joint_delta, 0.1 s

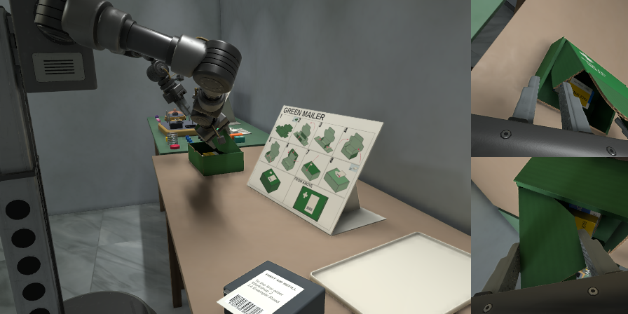R joints 70 29 -110 104 -4 -31 32, 553 -21 915, 51 61 -60, -79 5 -62, 67. L joints 83 47 -99 126 -62 -41 -4, 517 239 987, 53 -14 -83, 20 -94 29, 26. Torso joints 827. Base. Camera 50 -1242 1200, 41 88 -26, 90 -43 -2

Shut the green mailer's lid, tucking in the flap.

R499500499498503501497499 L538517528454488657605503 B500500500
